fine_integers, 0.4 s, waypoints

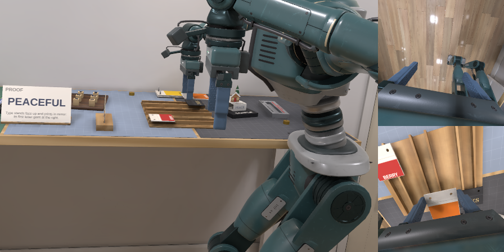R 284 -433 893, 0 1 -100, 14 -99 -1, 75. L 276 366 1044, 0 0 -100, 0 -100 0, 110. Base. Camera 379 1194 1264, -6 -96 -29, -100 4 8
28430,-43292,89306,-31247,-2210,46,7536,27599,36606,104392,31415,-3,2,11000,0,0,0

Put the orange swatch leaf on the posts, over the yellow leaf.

33812,-57896,90030,-31304,-2219,68,6757,27608,36599,104381,31418,-2,1,11000,-4,13,0
